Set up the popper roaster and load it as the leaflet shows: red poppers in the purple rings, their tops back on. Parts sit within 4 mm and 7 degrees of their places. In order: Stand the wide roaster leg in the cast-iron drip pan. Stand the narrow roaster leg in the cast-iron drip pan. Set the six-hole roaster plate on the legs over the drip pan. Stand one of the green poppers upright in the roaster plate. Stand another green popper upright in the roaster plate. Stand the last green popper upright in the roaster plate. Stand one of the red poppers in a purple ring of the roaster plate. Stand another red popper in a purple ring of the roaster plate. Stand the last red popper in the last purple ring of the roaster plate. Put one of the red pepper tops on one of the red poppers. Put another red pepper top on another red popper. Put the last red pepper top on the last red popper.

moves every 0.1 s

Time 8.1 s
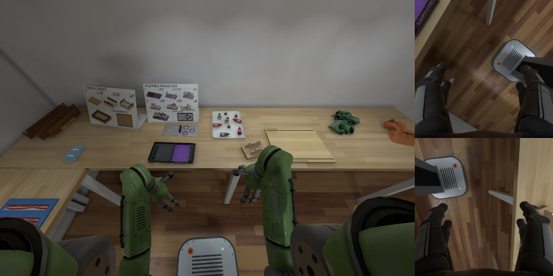C550 R542650311488599513506488599126t518426647i518574647m482574647r482426647e549621233 L452669306515598512561500421126t518574647i518426647m482426647r482574647e452635227

hold
hold
Le500504502
Lt500499500i500501500m500501500r500499500
R501500502500496500500t500506500i500494500m500494500r500506500 L496499503502505502500t500494500i500506500m500506500r500494500
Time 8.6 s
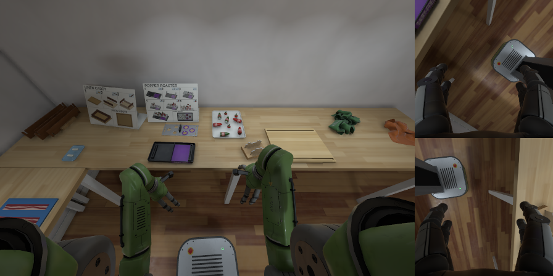C550 R542649311488599513506488599126t518426647i518573647m482573647r482427647e549621234 L452668306515598513561501421126t518573647i518427647m482427647r482573647e452635228

R503500507499491499500t500512500i500489500m500489500r500511500 L490497508504512504500t500488500i500512500m500512500r500488500
R505501514498484499500t500511500i500489500m500489500r500511500 L485497513506518506500t500489500i500511500m500511500r500489500e500504511
R506502520498477498500t500509499i500490499m500490499r500510499e500491526 L482496516507522507500t500491500i500511500m500511500r500489500e499505513
R507503523498472498500t500506500i500489500m500489500r500511500e501494531 L477495519507526510500t500494500i500511500m500511500r500489500e499502514
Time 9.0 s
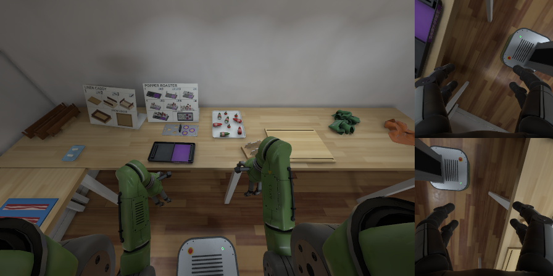C550 R544650317488599506479491597102t518441647i518559647m482559647r482441647e549618240 L445667312511598517537512408102t518559647i518442647m482442647r482558647e452636232

R508503524498471497500t500505500i500489500m500489500r500511500e501495533 L473493521508529512500t500495500i500511500m500511500r500489500e498499515
R508503525499471497500t500505500i500488500m500488500r500512500e502495532 L472493520508530513500t500495500i500511500m500511500r500489500
R508502524500470497500t500507500i500489500m500489500r500511500e502494530 L472492518507529513500t500493500i500511500m500511500r500489500e499499506
R508502523500470498500t500508500i500489500m500489500r500511500e501498516 L472491516506529514500t500492500i500511500m500511500r500489500e497498513
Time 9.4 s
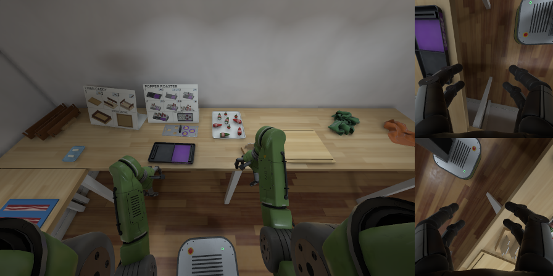C550 R547653327490600499441495580080t518448647i518545647m482545647r482455647e549617253 L433666320502597525493525403080t518551647i518455647m482455647r482545647e451637237

R508502523501470498500t500508500i500488500m500488500r500512500 L472491514504528514500t500492500i500511500m500511500r500488500
R507502524501470497500t500509500i500488500m500488500r500512500e501497528 L470490514504529515500t500491500i500512500m500512500r500488500
R507502524502470497500t500509500i500488500m500488500r500512500e501500526 L468489514503530517500t500491500i500512500m500512500r500489500e498500507
R508502523502471498500t500509500i500488500m500488500r500512500e501501523 L467488514502530518500t500492500i500505500m500505500r500495500e498500506
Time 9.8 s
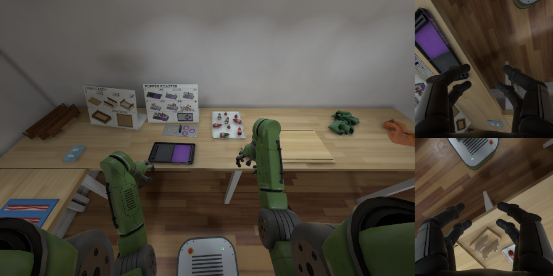C550 R550654337494600497413497548055t518460647i518531647m482531647r482469647e550615264 L421661327493595531448523417055t518540647i518469647m482469647r482531647e450636242

R508502523503470498500t500511500i500488500m500488500r500512500 L468487512501528517500t500489500i500504500m500504500r500496500
R508502523502470498500t500512500i500494500m500494500r500506500 L468486510500526517500t500499499i500503499m500503499r500497499
R508502523502470498500t500512500i500495500m500495500r500505500 L469487508499526517500t500490498i500517496m500517496r500483496
R508502523501471498500t500506500 L468486508498527518500t500496500i500501500m500501500r500499500
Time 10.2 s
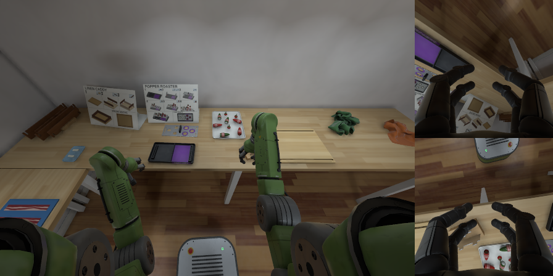C550 R554656347498600496400498508031t518474647i518521647m482521647r482479647e551613273 L407657331483592535418506444036t518531646i518479645m482479645r482522645e447634247

R508503523500471497500t500509497i500484495m500484495r500516495 L465485507497528520500t500496501
R507502524499470497500t500503500i500499500m500499500r500501500 L464484506496528521500t500499501
R507502524498470497500t500505499i500494498m500494498r500506498 L466484505496527520500
R507502523497470497500t500501501i500507502m500507502r500493502 L467483503495525519500
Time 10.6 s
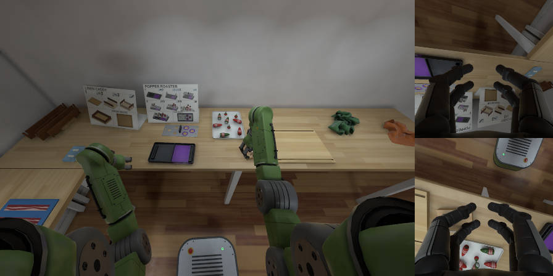C550 R557657357504600493406501466018t518480646i518514645m482514645r482486645e551609284 L392650334473588538404479480040t518529647i518472647m482472647r482528647e444632251

R507502523496471496500 L468484501494524519500t500499500
R507502523496471496500 L466482500492524520500
R507503523496471495500 L463481499490526522500
R507503523495471494500 L463480498489525522500
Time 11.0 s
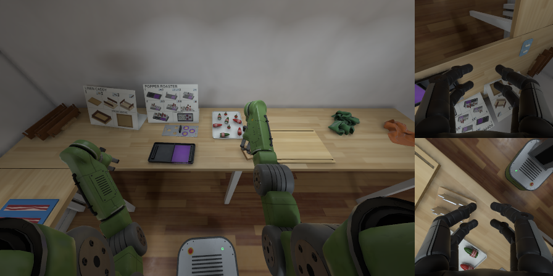C550 R560658366513599489428502431024t518480646i518520647m482520647r482480647e550604295 L378643335462584539414452518040t518528647i518472647m482472647r482528647e440630255

R507503523495472492500 L466480497489524521500
R507502522495472490500e492496523 L467480496489522520500
R506503521495473489500e490504519 L468481495488521520500e492493506
R505503520496474486500 L468480493486521520500e492491505
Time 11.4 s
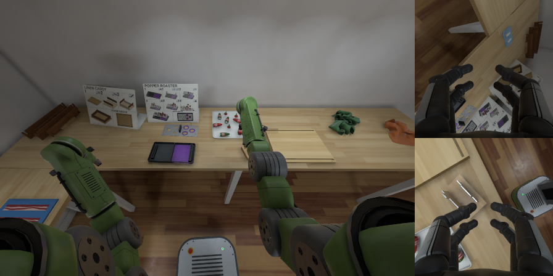C550 R564659376531595489460502408024t518480646i518520647m482520647r482480647e548601304 L364634333452578539441438551040t518528647i518472647m482472647r482528647e436626257

R505502520497475484500 L468479492486521520500e491491505
R505503518498475483500 L468479490485520520500e491492504
R505503517499476481500 L469479489484519520500
R504503516500477480500 L468476488482519521500
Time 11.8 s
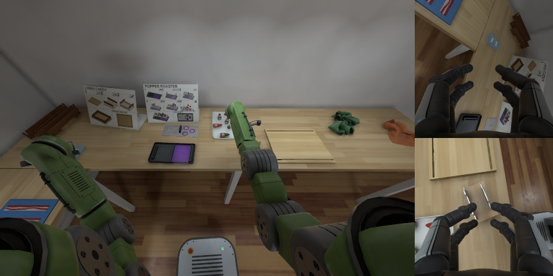C550 R567661384555583500495504400024t518480646i518520647m482520647r482480647e542602307 L350626330442572538477441577040t518528647i518472647m482472647r482528647e432623259

R504504516500478479500 L467475486480520521500
R504506515500479481500 L467475485479520521500
R504510513500481483500 L469475485479518520500
R504514508501487488500 L474477486481515518500
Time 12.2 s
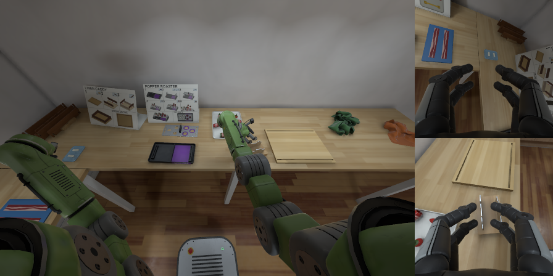C550 R569663391572567517523500403024t518480646i518520647m482520647r482480647e538607305 L336616324432565535514465593040t518528647i518472647m482472647r482528647e428619260

R503518503501493493500 L479481487483513515500
R502515501501497497500 L483484488486510512500
L486485489487508510500
L487486490488507509500
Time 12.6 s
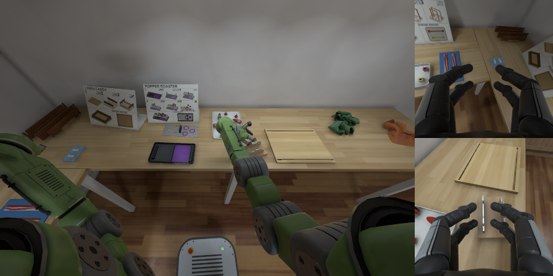C550 R569668392574564520527500404024t518480646i518520647m482520647r482480647e537610305 L328610320427560532531488594040t518528647i518472647m482472647r482528647e425617260

L488487490489507509500
R501500498 L491490492492505507500
hold
L500498498499501501500
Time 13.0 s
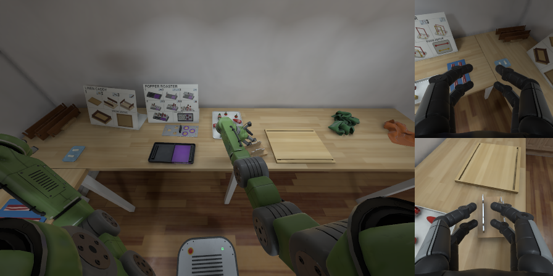C550 R569668392574564521527500404024t518480646i518520647m482520647r482480647e538611305 L325607318424558531537500593040t518528647i518472647m482472647r482528647e423615260

hold
hold
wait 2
L502499498
R502499498 L503498497
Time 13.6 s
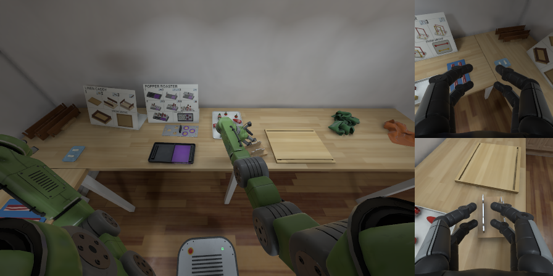C550 R569668392574564521527500404024t518480646i518520647m482520647r482480647e537611305 L325607317424558531538500593040t518528647i518472647m482472647r482528647e423615260

hold
R502499498
hold
hold
R499508499
